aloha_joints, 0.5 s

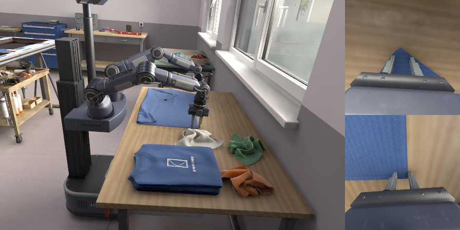R joints 9 59 19 52 -38 78 -77, 631 -235 814, -5 0 -100, 100 1 -5, 30. L joints -1 62 -16 46 -4 49 -5, 738 275 817, 38 0 -93, 1 -100 0, 40. Torso joints 422. Base. Camera 475 -1457 1421, 1 91 -41, 100 1 7
[-0.019, 1.074, -0.278, 0.803, -0.073, 0.857, -0.090, 0.37, 0.156, 1.030, 0.337, 0.908, -0.655, 1.354, -1.350, 0.27, 0.422, 0.000, 0.000, 0.000]

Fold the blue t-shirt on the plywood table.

[-0.018, 1.077, -0.278, 0.802, -0.073, 0.855, -0.090, 0.19, 0.159, 1.016, 0.337, 0.938, -0.654, 1.342, -1.341, 0.16, 0.421, 0.000, 0.000, 0.000]
